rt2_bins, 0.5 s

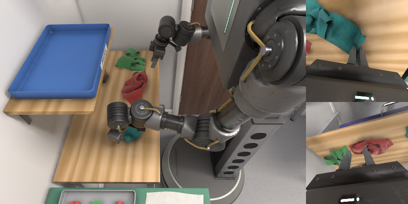R 325 -270 871, 30 0 -95, -1 100 0, 36. L 455 106 799, 11 -18 -98, 40 91 -12, 7. Base. Camera 293 516 1557, 3 -61 -79, -100 -2 -2

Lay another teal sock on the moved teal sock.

0 128 128 128 128 128 128 172 123 122 143 141 122 123 237 128 128 128
